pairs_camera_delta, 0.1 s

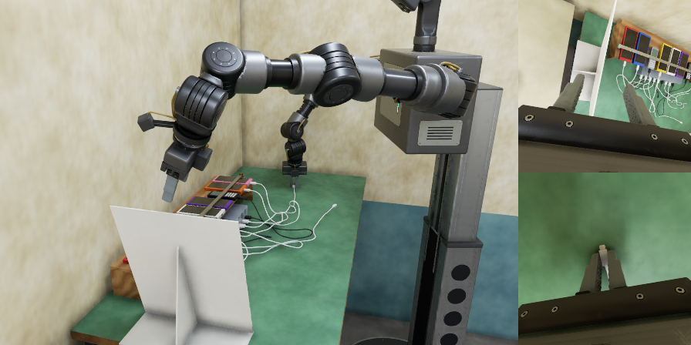R 163 56 2025, 1 80 60, 100 0 -3, 11. L -168 26 870, -33 71 63, 27 -56 78, 60. Base. Camera 732, 0 -94 -33

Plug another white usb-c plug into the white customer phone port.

R: position x=+0 y=-3 z=-1 rotation rx=+0.0 ry=+0.0 rz=+0.1 grip=-11 | base forward=+0 left=+0 turn_left=+0.0
